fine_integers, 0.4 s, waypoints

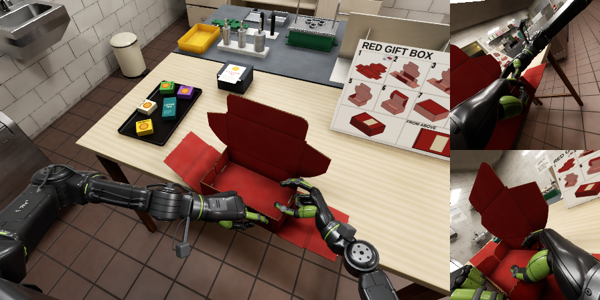R 509 -119 922, -3 96 -29, 99 6 12, 51, tips 25 18 124, 24 80 126, 7 88 125, -10 40 64, -21 39 57. L 408 -44 889, 20 -28 -94, -52 78 -34, 0, tips 32 -78 94, 28 -110 121, 6 -40 64, -10 -37 59, -22 -38 55. Base. Camera 143 -158 1549, 56 31 -77, 42 -91 -5
50923,-11947,92191,-13188,-15436,-11214,5062,2491,1845,12417,2356,7992,12556,686,8822,12506,-968,4013,6373,-2083,3906,5748,40821,-4439,88941,-8750,28581,-5044,0,3236,-7824,9421,2791,-10960,12133,569,-4009,6423,-1003,-3736,5878,-2225,-3771,5489,0,0,0

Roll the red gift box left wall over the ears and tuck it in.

51259,-11960,91330,-13198,-15355,-11187,3015,1652,2670,12289,2335,7404,12465,631,7562,12385,-963,4005,5935,-2083,3906,5448,41008,-4432,88876,-8864,28544,-5024,0,3255,-7805,9408,2695,-11360,11926,561,-4089,6456,-1007,-3745,5879,-2209,-3773,5482,-3,-7,1
